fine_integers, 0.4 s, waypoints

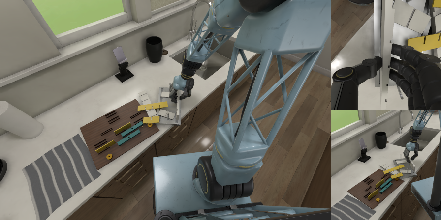R 539 57 1014, 2 15 -99, 17 97 15, 8, tips 0 -17 175, 30 14 177, 0 14 177, -30 14 178. Camera 11 196 1678, 55 -6 -83, -11 -99 0
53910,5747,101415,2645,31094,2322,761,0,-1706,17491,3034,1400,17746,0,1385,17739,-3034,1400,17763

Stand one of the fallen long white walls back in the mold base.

53899,5774,100173,2682,31089,2331,0,0,953,16095,3034,-88,17157,0,-6,17153,-3034,-98,17171
